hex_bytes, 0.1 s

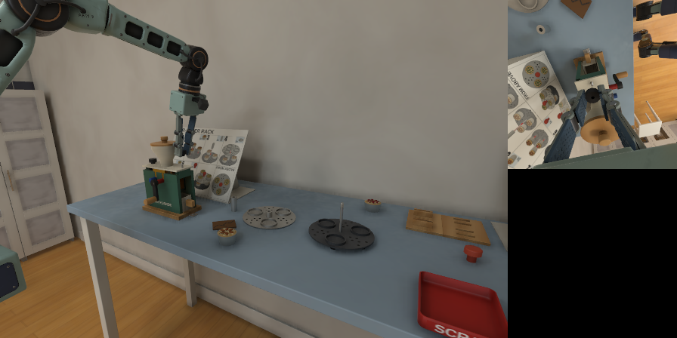R -235 142 850, -23 96 13, -51 0 -86, 25. Base. Camera 373, -1 25 97, 100 2 0

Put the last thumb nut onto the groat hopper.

800800800800800800E36800800800
